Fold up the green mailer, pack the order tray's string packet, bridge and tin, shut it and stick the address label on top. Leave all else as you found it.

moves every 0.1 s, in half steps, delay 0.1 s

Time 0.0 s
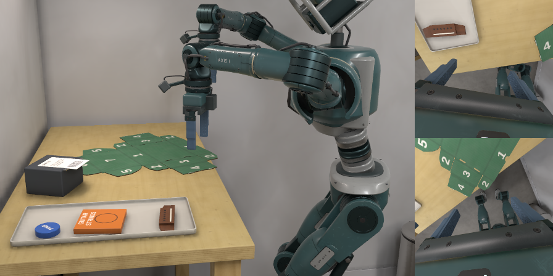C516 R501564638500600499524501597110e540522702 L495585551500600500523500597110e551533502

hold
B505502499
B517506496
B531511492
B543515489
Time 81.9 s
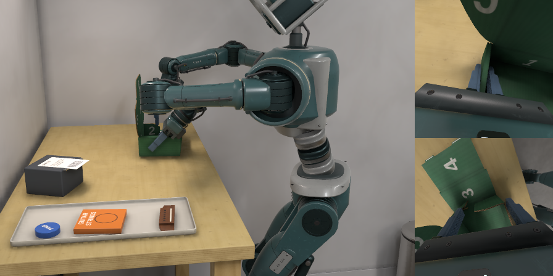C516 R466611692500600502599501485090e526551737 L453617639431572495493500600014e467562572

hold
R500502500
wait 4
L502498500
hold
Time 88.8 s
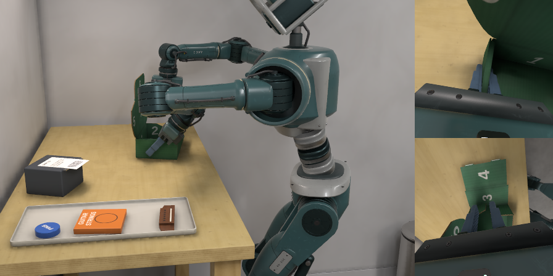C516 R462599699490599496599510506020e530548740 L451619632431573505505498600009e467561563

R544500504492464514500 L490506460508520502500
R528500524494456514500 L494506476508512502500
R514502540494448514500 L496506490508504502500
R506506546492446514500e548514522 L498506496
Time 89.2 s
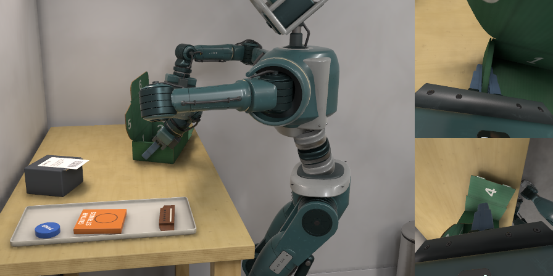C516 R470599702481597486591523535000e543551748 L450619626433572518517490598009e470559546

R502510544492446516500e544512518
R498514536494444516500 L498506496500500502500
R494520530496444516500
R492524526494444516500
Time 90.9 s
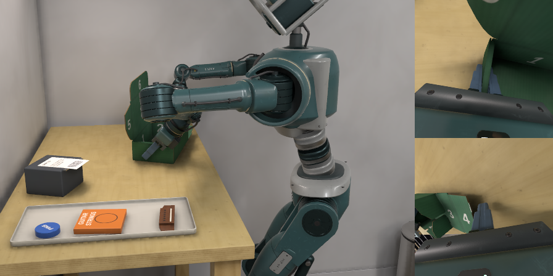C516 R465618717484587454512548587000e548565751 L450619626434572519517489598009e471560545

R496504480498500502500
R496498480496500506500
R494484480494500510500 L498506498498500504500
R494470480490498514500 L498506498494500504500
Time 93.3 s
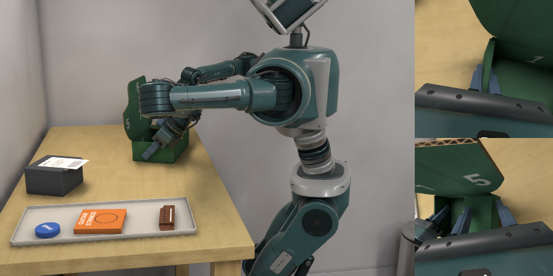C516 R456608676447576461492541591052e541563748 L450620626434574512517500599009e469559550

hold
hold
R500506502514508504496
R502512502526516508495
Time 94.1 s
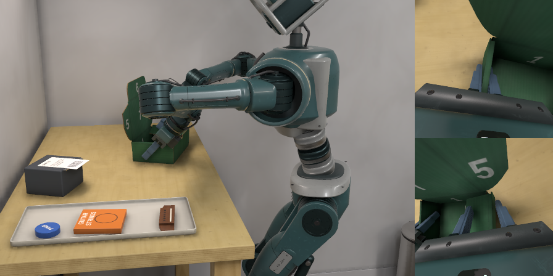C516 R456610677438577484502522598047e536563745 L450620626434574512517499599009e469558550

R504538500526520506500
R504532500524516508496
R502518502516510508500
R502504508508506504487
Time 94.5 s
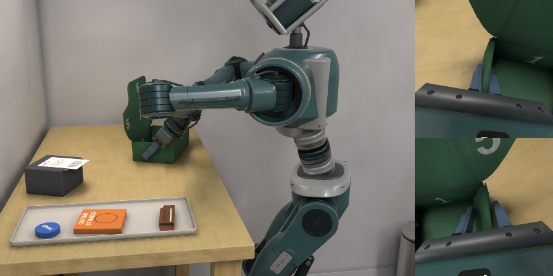C516 R457618676433574508516503599040e528566738 L450620626434574512517499599009e469559550

R502494512e502488504
R500490512500500500483
R500492510
R498494510502502500500
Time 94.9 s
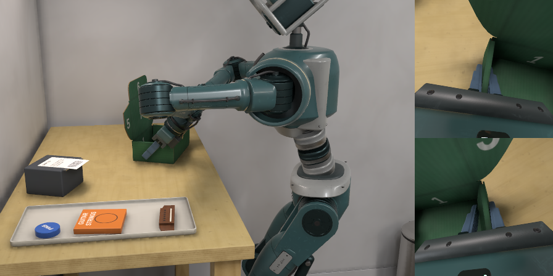C516 R458617677432572512518501598021e527566738 L450620626433573513518499598009e469559550

hold
R498498504502500500497
hold
R498500504502500500493
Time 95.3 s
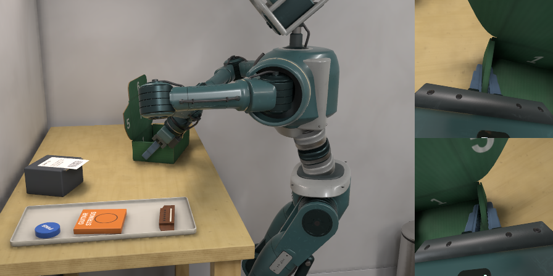C516 R458616678432572512518501598015e528565738 L450619626433573513518499598009e469559550

hold
hold
hold
hold
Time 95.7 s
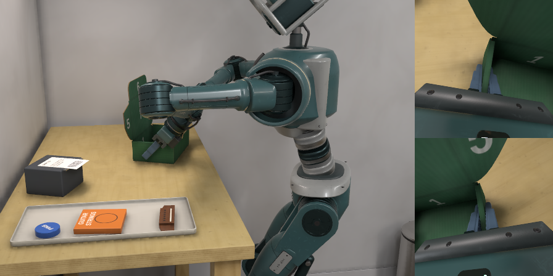C516 R458617679432572513519499598009e528565738 L450620626433573512517499599009e469559550

hold
R500514498
R500526498
R500532498
R502540498
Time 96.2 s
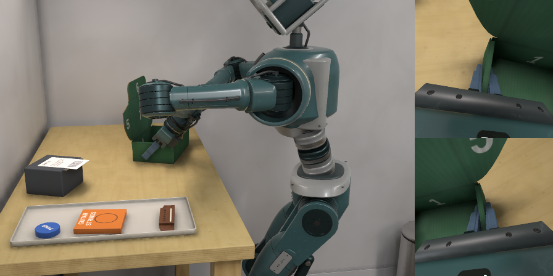C516 R457618679431571513519500598010e528566738 L450620626434574512517499599009e469559550

R504540498500500496497
R502538500498500496505
hold
hold
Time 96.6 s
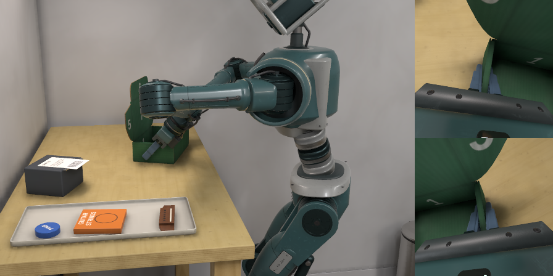C516 R458619678431572513518500598010e528567738 L450620626434574512517499599009e469559550

R502534498500500500500
hold
hold
hold
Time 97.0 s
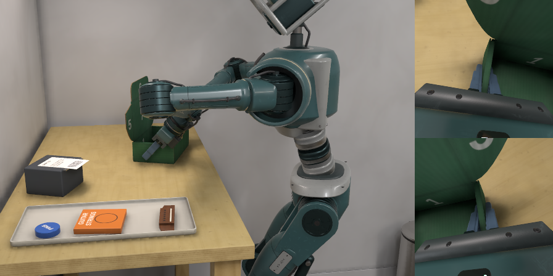C516 R458620678432572513518500598009e528567738 L450620626434574512517499599009e469559550

R502528500 L494496500500502508531
R502524500 L494480502
L500456500500500506500
L512444496502496498531
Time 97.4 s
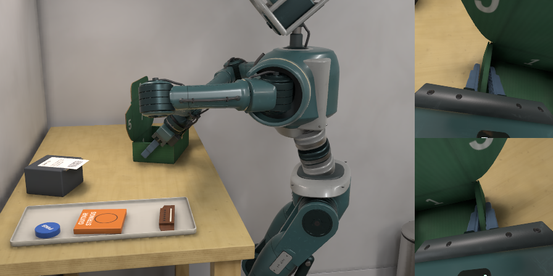C516 R458620678432572513518500598009e528567738 L450617626433573512517499599024e469558550

L516440488514480478500
L516444482530462456500
L508458478538454446500
L502476478538454444500
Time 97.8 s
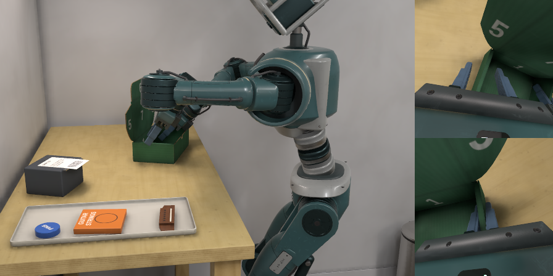C516 R458620678432572513518500598009e528567738 L454604623448585513496482598050e471552544

L496492476538454444500
L492500476538452444500
L490502476538452444500
L490500478538454444500
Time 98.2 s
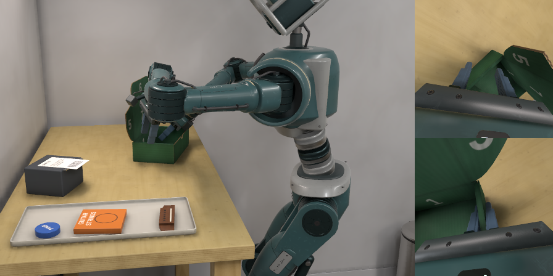C516 R458620678432572513518500598009e528567738 L453601618480594528451466580050e477556531

L490498478538454444500
L488496480538454444500
L486496482536454444500
L478496488534456448500
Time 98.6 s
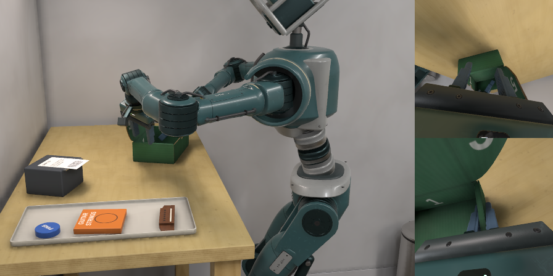C516 R458620678432572513518500598009e528567738 L451600613505585553415476547050e484561521

L446498500526466460500
L414500509518478474500e474508532
L400504517514484480500
L406504523510486484500
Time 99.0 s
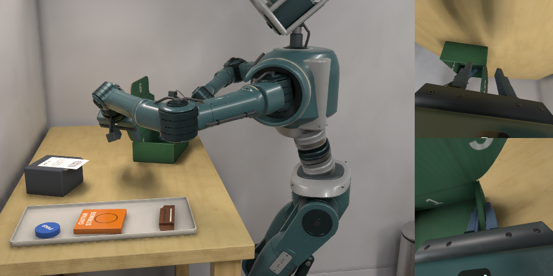C516 R458620678432572513518500598009e528567738 L437599613512571570403495522050e484565521

L448504536506492492500
L492502546
L512504538
L520504524
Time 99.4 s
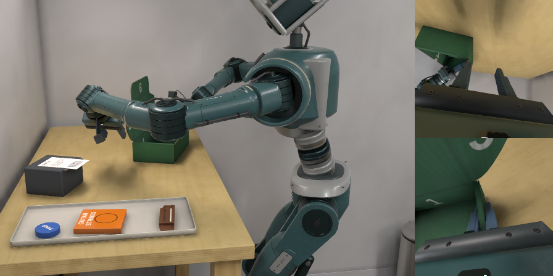C516 R458620678432572513518500598009e528567738 L428599621513567573402500517050e478567531

L528504506500500500500
L536504498500500500504
L544504500
L550502506498502498503
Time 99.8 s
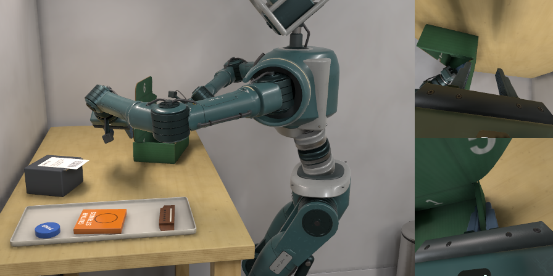C516 R458620678432572512517500599009e528567738 L434599621511567574401499516054e479567528

L544496518
L538492530500502498486
L530486538
L520482544500502500474
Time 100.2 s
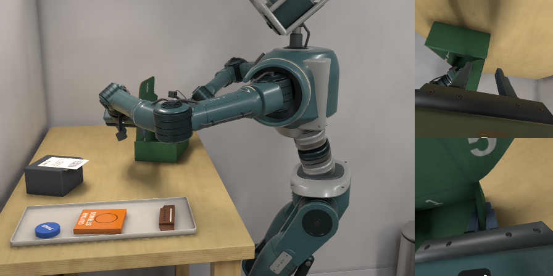C516 R458620678431572510516501599009e529567739 L443599625512567573401500517047e481566525

L506482546
L494488544500500500475
L488492536
L492494526500500500491
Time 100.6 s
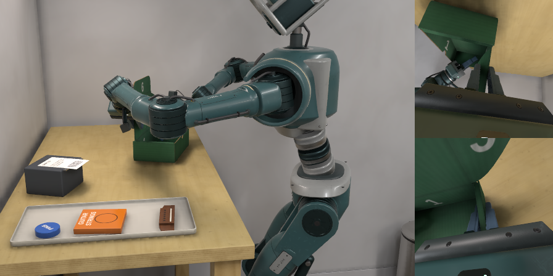C516 R458620678432572512518501598009e528567739 L443595634512567573401500517013e478565531

L494496514500500500497
L496498506
hold
hold
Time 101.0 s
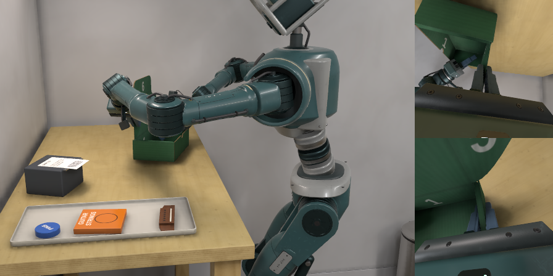C516 R458620679432572511518502598009e529567739 L443594636513567573402500518006e476565534

R500512498502500500500 L498500506502500500515
R498504500500500500500 L496500504502502500525
R498502500 L492502476e508494484
R498500502500500500531 L490500448
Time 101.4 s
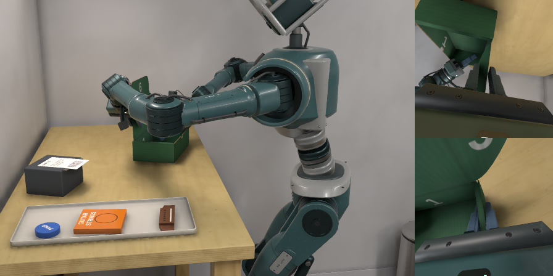C516 R458620679432572512519502598009e528567739 L442594636514567573402500519025e476565534

R502492504502500502500 L489500432
R506482508504502502500 L492502436496504504500
R512464506502502498500 L516506458482522526500
R520448500496504494520 L542510480466540550500
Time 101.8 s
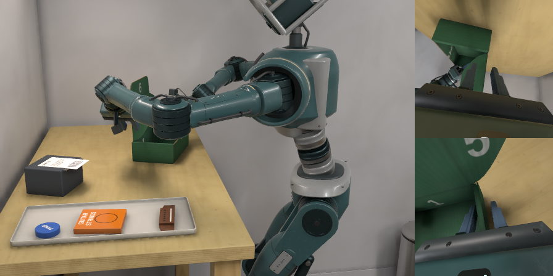C516 R459617680432572514520500598034e528566739 L441595622513569571402496522031e480564526

R524440504478522484500 L552512490460550560500
R524442510458540472500 L548512490458552560500
R518458516450550466500 L546510488458550560500
R512474520448550466500 L544506492460550562500
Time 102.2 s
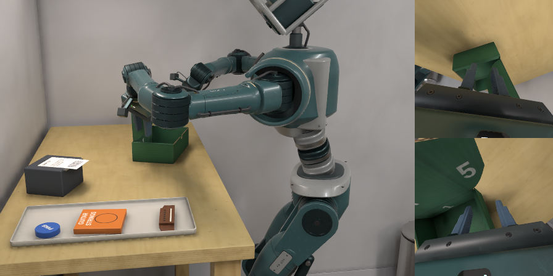C516 R464604681447584509540516590050e530559741 L452597620498590543426470560031e480558527

R506488524448550466500 L536510500460552562500e484468528
R504498528448550464500 L524514508458550560500
R502502528448550464500 L516516514458550560500
R500500526448550466500 L510518520460550560500
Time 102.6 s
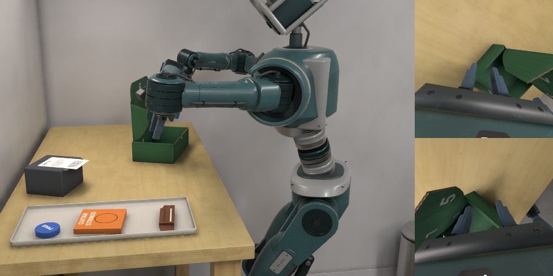C516 R465601687471595488576530557050e534560744 L459600620466592520472470591031e476552533

R500496524448550468500 L506518524460550562500
R498494524448550466500 L500522524462548558500
R492494522450548466500 L478542522474532538500
R482496520454546470500 L454562520488514518488
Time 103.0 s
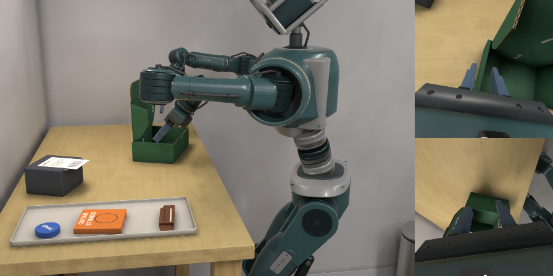C516 R465600692486590458597521512050e539564746 L460605625434574513515497599031e470549548

R450498520466534478500 L446562514
R418500521478522486500 L452546510500502500479
R404502519484516490500 L470526506
R408502517486514490500 L490514502
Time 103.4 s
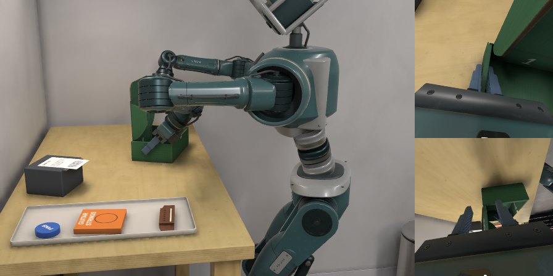C516 R452600697488580441599504485050e534568743 L449616628431572513519501598010e469555552

R444502510492508494500 L500518498
R480502502 L500524498
L500524498500498498497
L500520498
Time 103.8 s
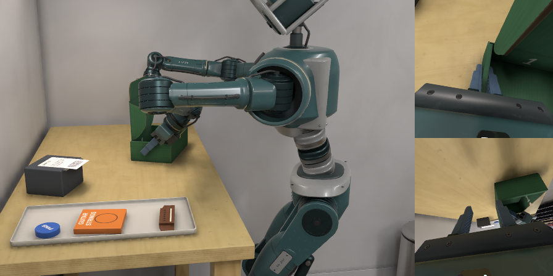C516 R442600698488576437598499480050e523567734 L448617628431571513519500598010e469556552

hold
hold
hold
R488504476
R482506454
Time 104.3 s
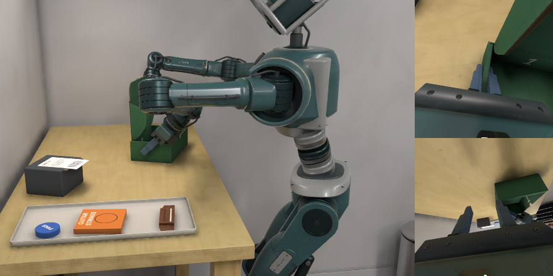C516 R442600698487577437598500480050e523567734 L448617628431571513519500598009e469556552

R492508454
R506506470
R522502486
R534500494498500500504
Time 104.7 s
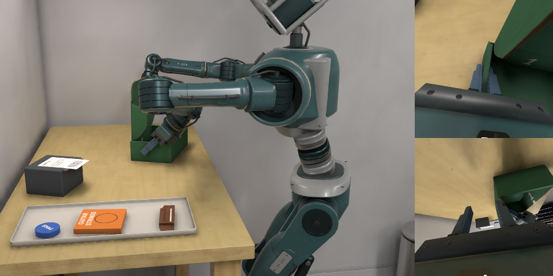C516 R442601689488577437598500480050e522568732 L448617628431571513519500598009e469556552

R540500490e536500532
R540498482500500500505
R532494468
R524492458498498498487
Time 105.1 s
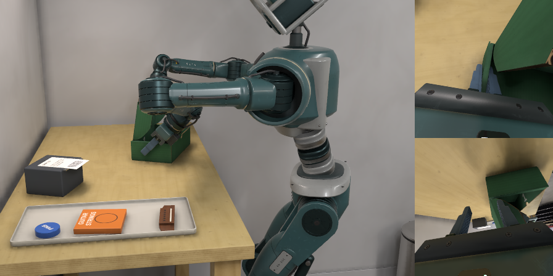C516 R450600687486577438598501479055e529568739 L449617629431571516521499598010e469556551

R512486452
R500482452498498498476
R486484454
R476488462500500500475
